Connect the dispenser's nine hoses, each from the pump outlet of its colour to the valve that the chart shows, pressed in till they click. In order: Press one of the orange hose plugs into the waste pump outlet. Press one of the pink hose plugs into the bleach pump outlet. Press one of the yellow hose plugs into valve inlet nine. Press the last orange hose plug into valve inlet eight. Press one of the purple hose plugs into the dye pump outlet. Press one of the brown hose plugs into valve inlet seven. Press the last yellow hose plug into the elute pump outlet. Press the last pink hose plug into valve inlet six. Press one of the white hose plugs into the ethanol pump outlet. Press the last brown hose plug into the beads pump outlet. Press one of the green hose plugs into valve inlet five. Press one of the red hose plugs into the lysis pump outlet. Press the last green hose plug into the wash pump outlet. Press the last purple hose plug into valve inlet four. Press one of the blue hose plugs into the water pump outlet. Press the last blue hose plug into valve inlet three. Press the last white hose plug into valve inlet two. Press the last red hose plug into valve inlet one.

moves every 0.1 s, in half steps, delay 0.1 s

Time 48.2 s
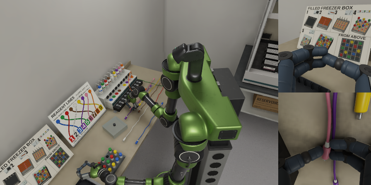C542 R457830567489599493587506452009t500489627i512516627m488514629e530784495 L384791408400502508508507599000t500505628i512496631m488496631e524783378

R500490500
R500476500
R500464500t500501500i500499502
R500454500t500502500
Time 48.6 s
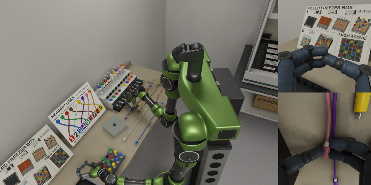C542 R457829567489599493588506452009t500489627i512517629m488513630e530784495 L384792408400502508508507599000t500505628i512496631m488496631e524783378

R503454499i500498500m500498500
R503460499t500500502i500498501m500498501
R503470499t500502502i500496501m500496501
R501480498t500503502i500496501m500496501
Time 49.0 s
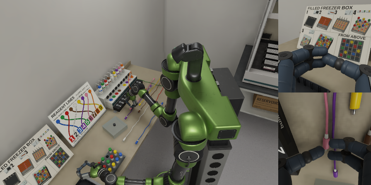C542 R457822568489599493588506452005t500491628i512515630m488511630e530784496 L384791408400502508508507599000t500505628i512496631m488496631e524783378

Rt500504500i500495500m500495500
Rt500503500i500495500m500495500
Ri500495500
Ri500495500
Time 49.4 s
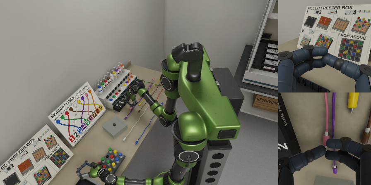C542 R457820568489599493588506452000t500494629i512510630m488506631e530784496 L384791408400502508508507599000t500505628i512496631m488496631e524783378

Rt500502499i500499499m500498499
Rt500511492i500493495m500491494
Rt500518485i500487491m500485490
Rt500518484i500486490m500485489
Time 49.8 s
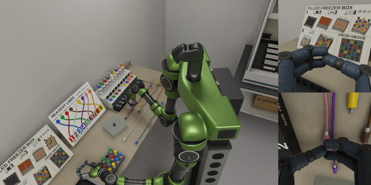C542 R457820568489599493588506452000t500496628i512506630m488504630e530784496 L384791408400502508508507599000t500505628i512496631m488496631e524783378

Rt500510493i500492496m500490495
Rt500501499i500498500m500497499
Rt500499501i500500501m500499500
Rt500496502i500503502m500502501
